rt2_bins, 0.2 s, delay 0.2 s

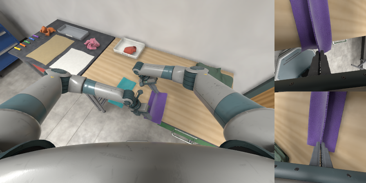R 563 -151 844, -19 -54 -82, 27 77 -57, 4. L 352 -85 844, -19 -53 -82, -28 -78 57, 3. Base. Head 0 60. Camera 123 0 1609, 50 0 -87, 0 -100 0

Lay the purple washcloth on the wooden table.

0 130 135 124 119 131 128 244 129 133 125 120 132 129 252 128 128 128 128 128
